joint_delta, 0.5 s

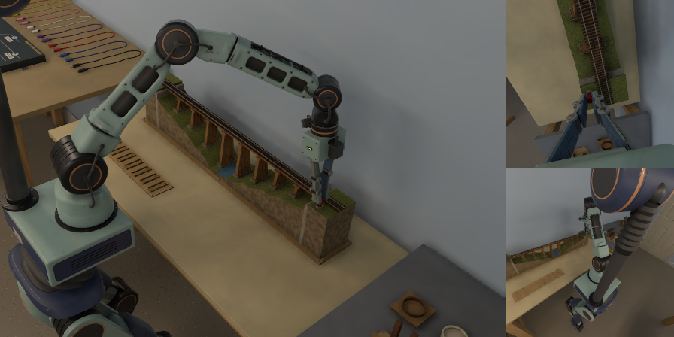R joints 11 38 -31 80 15 64 -132, 516 -322 198, 0 -12 -99, 100 0 0, 12. Torso joints 336. Base. Camera -370 -1013 1112, 54 58 -61, 76 -65 6

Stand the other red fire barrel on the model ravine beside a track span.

R508509508506507488495488 B500500500
